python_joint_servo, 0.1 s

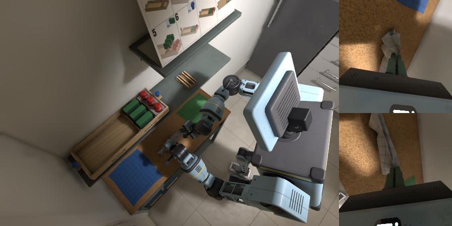R joints 108 9 -97 92 -139 80 17, 573 30 806, 59 1 -81, 78 -29 56, 3. L joints 59 5 -12 100 14 -93 -93, 621 169 806, 53 -19 -83, 78 -27 56, 3. Torso joints 366. Base. Camera 415 451 1978, 22 -38 -90, -90 -43 -4
right.servo_j([1.882, 0.149, -1.686, 1.608, -2.423, 1.401, 0.303])
right.gripper.move(0.003)
left.servo_j([1.022, 0.079, -0.204, 1.744, 0.250, -1.620, -1.620])
left.gripper.move(0.003)
torso.move(0.366)
base.move(0.000, 0.000, 0.000)

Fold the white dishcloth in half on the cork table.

right.servo_j([1.863, 0.138, -1.719, 1.639, -2.484, 1.426, 0.356])
right.gripper.move(0.002)
left.servo_j([0.958, 0.086, -0.196, 1.795, 0.246, -1.578, -1.626])
left.gripper.move(0.006)
